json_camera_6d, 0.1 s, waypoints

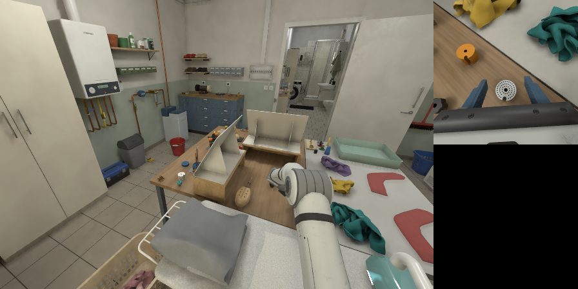R 428 273 928, 65 53 54, 37 40 -84, 69. Base. Camera 720, 0 -90 -44
{"arm": {"position": [0.428, 0.273, 0.928], "rotation": [0.660, -0.749, -0.066, 0.372, 0.401, -0.837], "gripper": 0.069}, "base": [0.000, 0.000, 0.000]}

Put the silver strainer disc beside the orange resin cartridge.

{"arm": {"position": [0.430, 0.275, 0.930], "rotation": [0.654, -0.753, -0.070, 0.373, 0.402, -0.836], "gripper": 0.069}, "base": [0.000, 0.000, 0.000]}
